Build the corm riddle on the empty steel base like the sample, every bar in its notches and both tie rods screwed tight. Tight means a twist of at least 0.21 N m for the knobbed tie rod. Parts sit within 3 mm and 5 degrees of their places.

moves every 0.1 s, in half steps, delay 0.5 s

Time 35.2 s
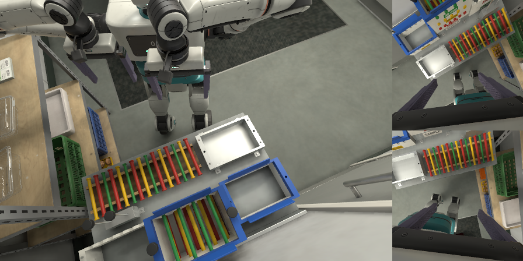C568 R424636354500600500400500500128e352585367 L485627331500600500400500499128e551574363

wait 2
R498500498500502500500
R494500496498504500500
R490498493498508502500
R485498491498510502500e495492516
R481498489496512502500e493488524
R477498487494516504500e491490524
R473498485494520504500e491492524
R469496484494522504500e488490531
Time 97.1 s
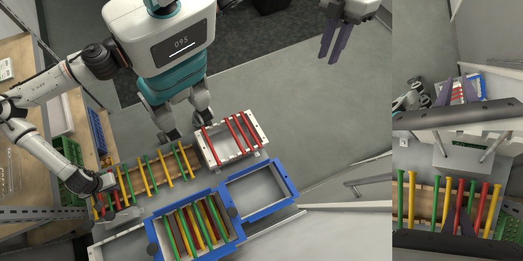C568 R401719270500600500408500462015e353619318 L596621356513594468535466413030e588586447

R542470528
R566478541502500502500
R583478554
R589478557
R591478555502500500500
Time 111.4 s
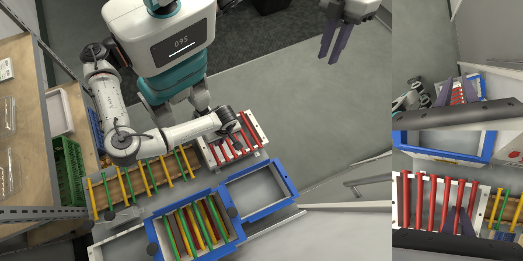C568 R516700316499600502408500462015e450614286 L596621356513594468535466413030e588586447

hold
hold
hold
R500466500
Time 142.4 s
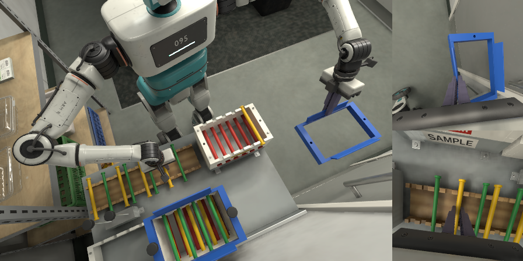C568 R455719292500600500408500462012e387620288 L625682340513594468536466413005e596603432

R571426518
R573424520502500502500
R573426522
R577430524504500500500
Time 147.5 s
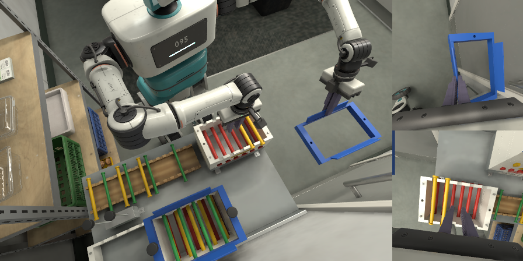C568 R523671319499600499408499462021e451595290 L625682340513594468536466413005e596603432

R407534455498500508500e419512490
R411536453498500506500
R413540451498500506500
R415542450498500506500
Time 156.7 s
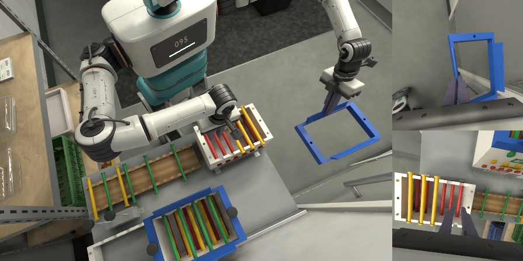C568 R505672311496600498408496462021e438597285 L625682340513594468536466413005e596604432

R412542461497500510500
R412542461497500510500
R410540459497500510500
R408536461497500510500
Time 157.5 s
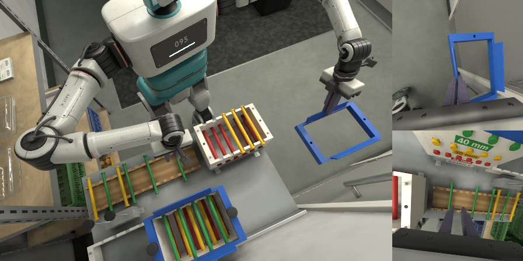C568 R463685293483598493409481462021e402604283 L625682340513594468536466413005e596603432

R408538467496500508500
R412544469496500508500
R414550470496500506500
R422550472496500506500
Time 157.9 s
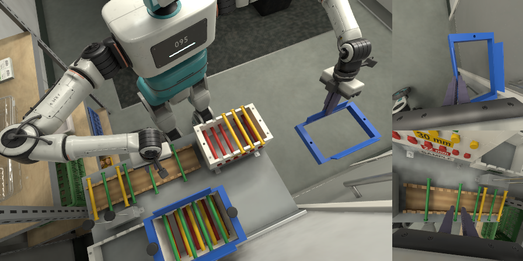C568 R442692285476597490411474463021e385609289 L625682340513594468536466413005e596604432

R433544478
R453532484498500504500
R476522491
R490514495
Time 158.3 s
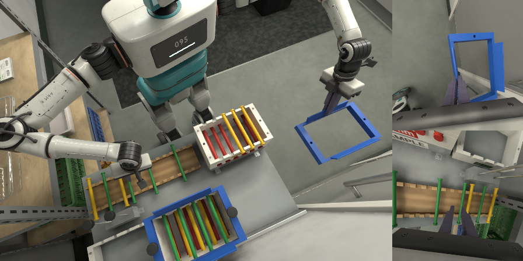C568 R422702278471595488412469463021e371615298 L625682340513594468536466413005e596604432

R496508498
R498504500
hold
hold
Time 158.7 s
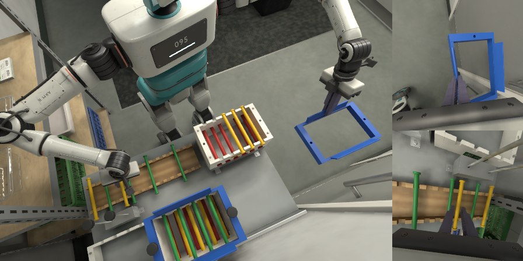C568 R411710274469594487413466463021e366617302 L625681340513594468536466413005e596604432

R492522496498502500500
R484542493
R484538495
R492524496
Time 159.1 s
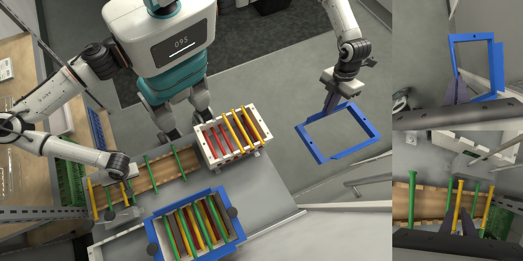C568 R410711274468594487413466464021e366618302 L625682340513594468536466413005e596604432

R498512498
hold
hold
R500498500500500500479
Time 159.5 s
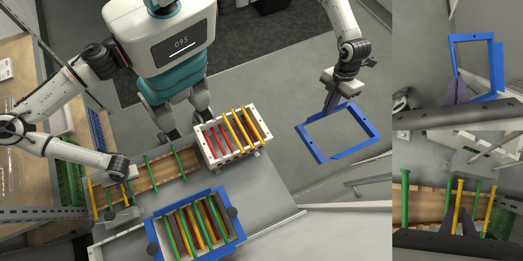C568 R408718273468594487413465465021e366619302 L625682340513594468536466413005e596604432

hold
R500500500
hold
hold
hold
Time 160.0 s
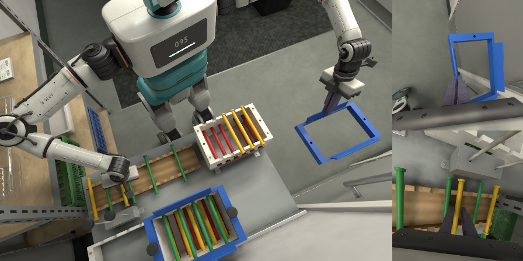C568 R408719273468594487413465465021e367619301 L625682340513594468536466413005e596604432

hold
hold
R498472500
R502448502
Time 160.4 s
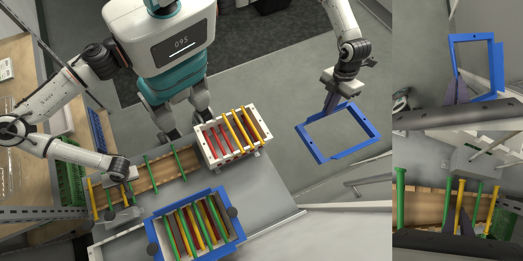C568 R408719272468594487413465465012e367619301 L625682340513594468536466413005e596604432

R517452513502500498500
R533466526
R554468539502500498500
R571462552504500496500
R577456558504500494500
R577456558506500494500
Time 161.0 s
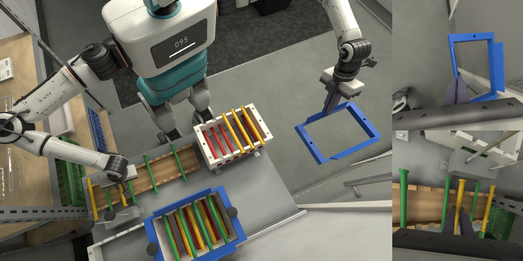C568 R408712273469594487413466464012e364618304 L625681340513594468536466413005e596604432

R577456556506500494500
R579454554506502494500
R579450552506502494500
R579448548508500492500
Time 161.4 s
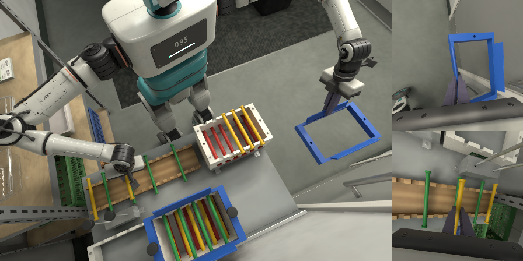C568 R421704283471595488412469464012e371616297 L625682340513594468536466413005e596604432

R580446544508500492500e567466472
R582444538508500492500e573460478
R586446532508500492500
R588448527507500490500
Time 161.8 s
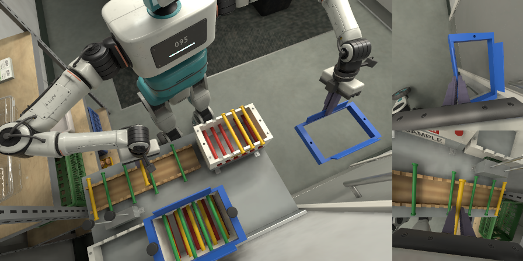C568 R439694295475597492411474463012e385612289 L625682340513594468536466413005e596604432

R591452521505500490500
R595458513506500492500
R600470507506502492500
R604482502506502492500
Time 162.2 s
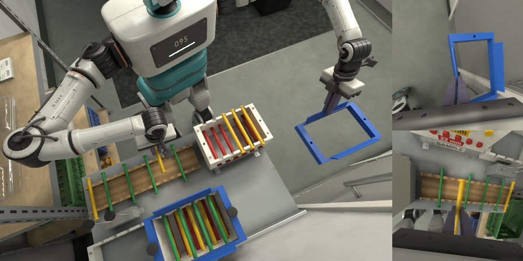C568 R455683303480598496410480462012e397606284 L625681340513594468536466413005e596603432

R606492498506500492500e580492506
R606500498504500492500
R600510503502500492500
R593518511502500492500
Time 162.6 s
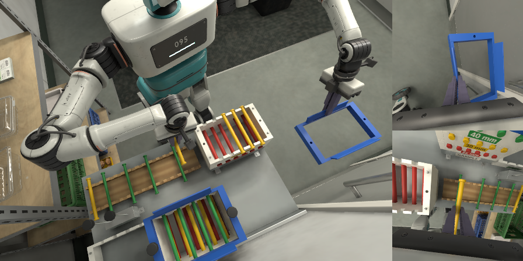C568 R478671308487599501408489462012e419600282 L625681340513594468536466413005e596603432

R578526528502500494500
R558532541502500496500
R536530532502500496500
R517524517
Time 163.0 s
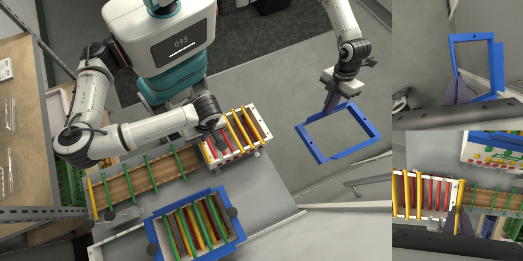C568 R502670309492600505408494462012e438600284 L625681340513594468536466413005e596603432

R504516506
R500508502500500498500
hold
R500500500
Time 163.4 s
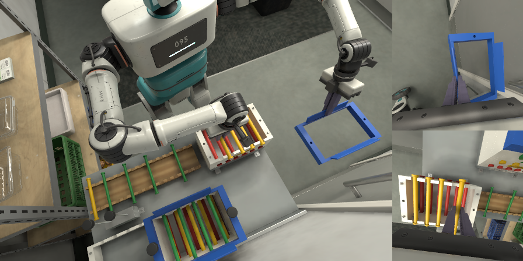C568 R518676315495600507408498462012e450604287 L625682340513594468536466413005e596603432

hold
hold
R498514498
R496526496
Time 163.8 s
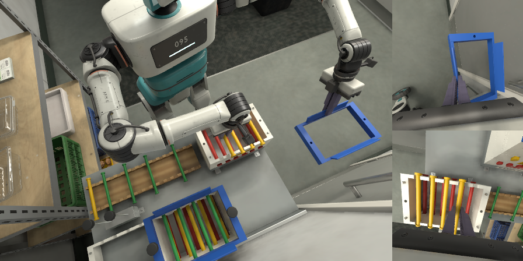C568 R519679317496600508407500462012e450606287 L625682340513594468536466413005e596603432

R496524500
R496516504498500498500
R496512504494500498500
R498512500492500498500
R498512498492502496500
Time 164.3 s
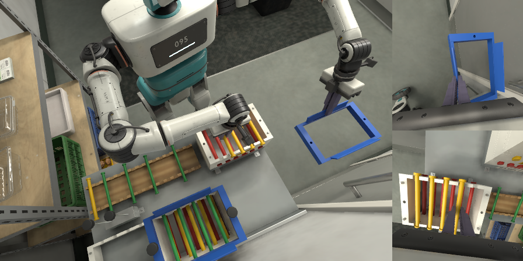C568 R519682316496600508408500462012e450607287 L625682340513594468536466413005e596603432

R500510498492502496510
R498506496494500498509
hold
hold
